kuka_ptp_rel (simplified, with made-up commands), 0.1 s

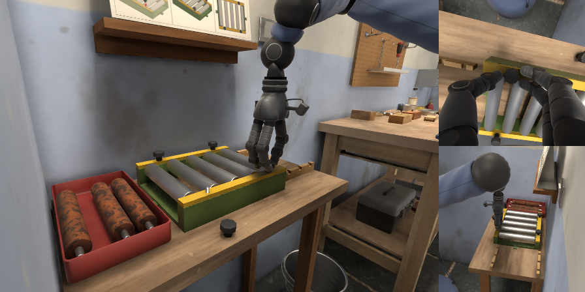R joints 124 29 -113 128 -68 20 107, 581 -76 99, 0 0 -100, 19 98 0, 34, tips 0 -30 176, 15 26 177, -15 26 177. Torso joints 516. Base. Camera 391 475 298, 51 -82 -27, -84 -53 2

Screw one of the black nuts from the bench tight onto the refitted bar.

PTP_REL {A1 0.24, A2 -0.02, A3 -0.36, A4 0.01, A5 0.44, A6 0.14, A7 -10.07}
GRIP(37.7)
SET_index({index_x 0.0, index_y 1.4, index_z 0.6})
SET_middle({middle_x 0.0, middle_y 1.2, middle_z 0.5})
